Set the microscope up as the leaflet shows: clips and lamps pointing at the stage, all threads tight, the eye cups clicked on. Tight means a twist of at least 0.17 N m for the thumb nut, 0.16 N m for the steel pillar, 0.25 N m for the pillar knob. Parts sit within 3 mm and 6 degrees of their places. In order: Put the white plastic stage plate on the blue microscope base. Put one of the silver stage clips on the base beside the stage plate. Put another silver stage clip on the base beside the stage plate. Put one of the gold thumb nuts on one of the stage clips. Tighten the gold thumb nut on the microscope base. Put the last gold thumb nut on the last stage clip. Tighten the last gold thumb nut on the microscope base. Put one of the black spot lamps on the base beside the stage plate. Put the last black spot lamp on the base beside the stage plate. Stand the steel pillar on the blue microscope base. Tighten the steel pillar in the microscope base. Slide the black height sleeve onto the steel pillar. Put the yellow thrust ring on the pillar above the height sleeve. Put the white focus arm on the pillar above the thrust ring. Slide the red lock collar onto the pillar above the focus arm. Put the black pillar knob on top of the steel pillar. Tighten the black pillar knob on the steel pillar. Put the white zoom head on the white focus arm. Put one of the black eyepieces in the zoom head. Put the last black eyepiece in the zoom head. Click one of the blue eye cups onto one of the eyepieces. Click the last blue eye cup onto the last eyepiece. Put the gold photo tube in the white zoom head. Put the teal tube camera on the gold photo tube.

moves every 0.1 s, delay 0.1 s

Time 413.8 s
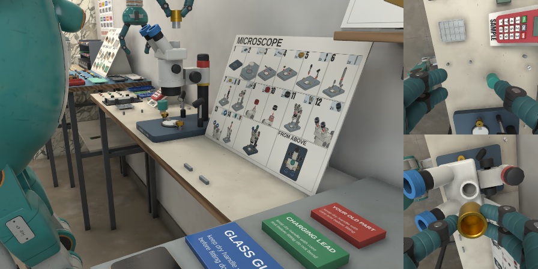C519 R480489491502600500591498542021t500480644i512518646m488519646e491442416 L439518557500600500594500534052t500535646i512466646m488467646e367454574

R499515503501490500500
R500511500500496500500
hold
R500500500
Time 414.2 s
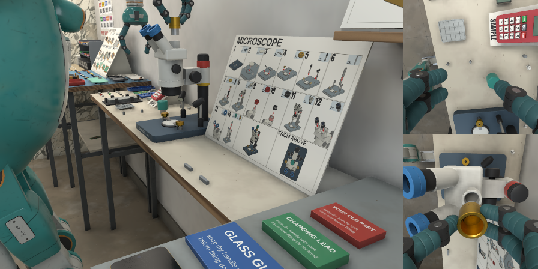C519 R479494492502600501583498556021t500480644i512518646m488519646e491446418 L440518557500600500594500534052t500535646i512466646m488467646e367454574

hold
hold
R499504503i500476489m500476489
R498508506
R498508505
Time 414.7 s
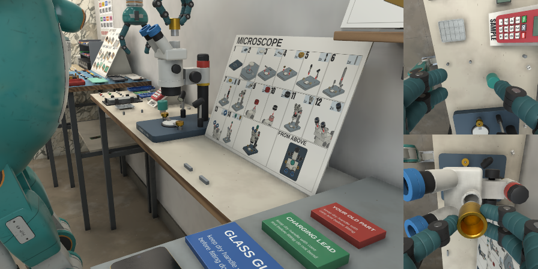C519 R479495493502600501583498555021t500480644i512518646m488518646e491446418 L440518557500600500594500534052t500535646i512466646m488467646e367454574

R499505502
R500504500
R500505499
R500505499
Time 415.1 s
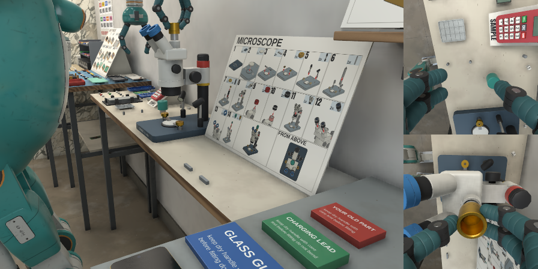C519 R479498494502600501583498555021t500480644i512518646m488518646e491448420 L440518557500600500594500534052t500535646i512466646m488467646e367454574

R500504500
hold
R500501500
hold
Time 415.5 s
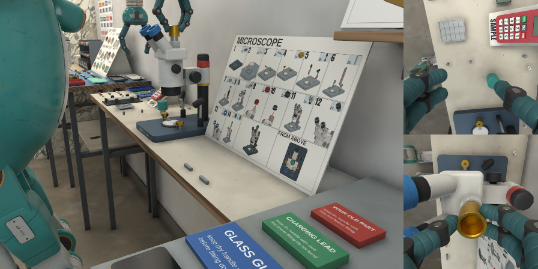C519 R479499494502600501583498555021t500480644i512518646m488518646e491448420 L440518557500600500594500534052t500535646i512466646m488467646e367454574

hold
R500502500
R500504500
R500505500
R500505500
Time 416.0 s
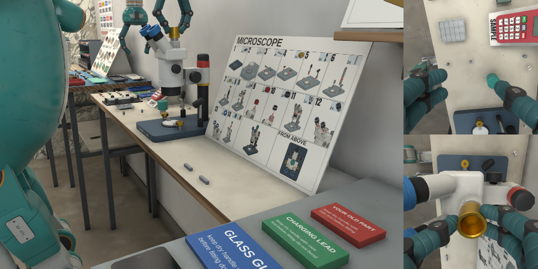C519 R479501494502600501583498555021t500480644i512518646m488518646e491449419 L440518557500600500594500534052t500535646i512466646m488467646e367454574

R500505500
R500504500
R500502500
hold
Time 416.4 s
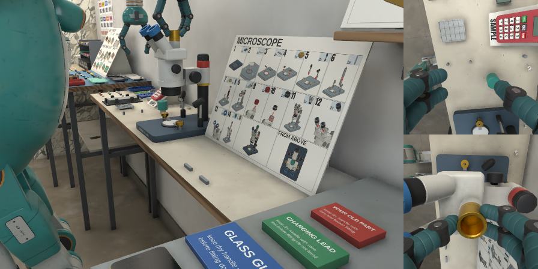C519 R479502494502600501583498555022t500479644i512518646m488519646e492450419 L440518557500600500594500534052t500535646i512466646m488467646e367454574

hold
Rt500513496i500488496m500487496
Rt500499500i500499500m500499500
Rt500499500i500501500m500501500
Rt500498500i500503500m500503500
Rt500497500i500504500m500504500
Rt500492500i500510500m500510500
Rt500490501i500511500m500510500
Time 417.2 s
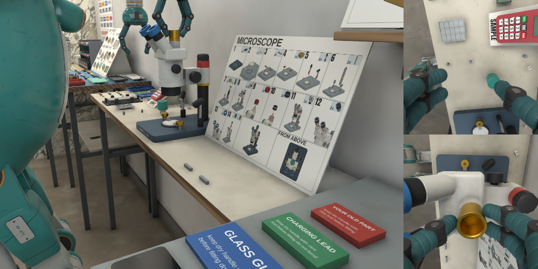C519 R479503494502600501583498555029t500476645i512522646m488522646e492450419 L440519557500600500594500534052t500535646i512466646m488467646e367454574

R500500500t500494501i500508500
Rm500503500
Rt500499500m500501500
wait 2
R500491500 L505508497
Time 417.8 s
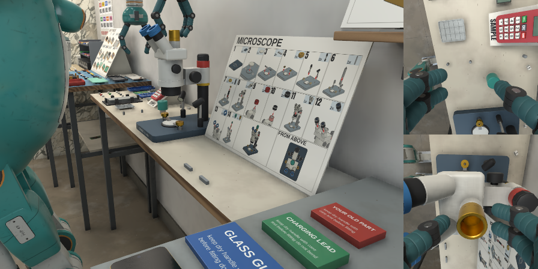C519 R479503494502600501583498555046t500468645i512531646m488531647e492450419 L440518557500600500594500534052t500535646i512466646m488467646e367454574

R501482498 L510517494
R506484488 L518528490
R513492475 L525537486
R520504460 L529544483
